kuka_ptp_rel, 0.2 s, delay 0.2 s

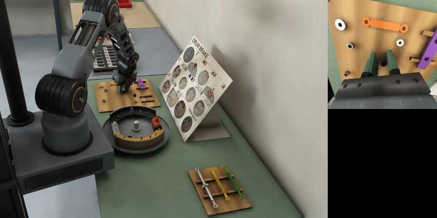R joints -45 51 94 25 29 -74, 396 396 20, -4 25 -97, 99 15 0, 25. Torso joints 587. Base. Camera -72 -845 807, 41 72 -56, 89 -45 7

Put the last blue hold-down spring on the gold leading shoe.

GRIP(6.5)
